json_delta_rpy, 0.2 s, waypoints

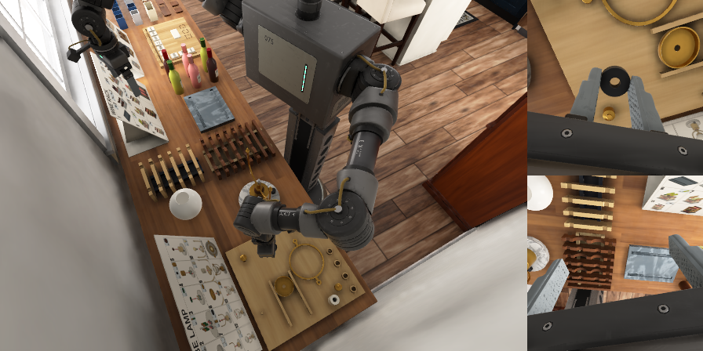R 483 -344 465, 0 0 -100, 0 -100 0, 110. L 474 281 138, -13 16 -98, 76 65 1, 30. Base. Camera 678 430 1079, -36 -33 -87, -69 72 0

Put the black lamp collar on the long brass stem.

{"right": {"position": {"x": -0.3, "y": 0.0, "z": -0.2}, "rotation": {"roll": 0.1, "pitch": 0.0, "yaw": 0.0}}, "left": {"position": {"x": -17.5, "y": -53.1, "z": 20.9}, "rotation": {"roll": -0.1, "pitch": 0.3, "yaw": 0.0}, "grip": 0.00}}
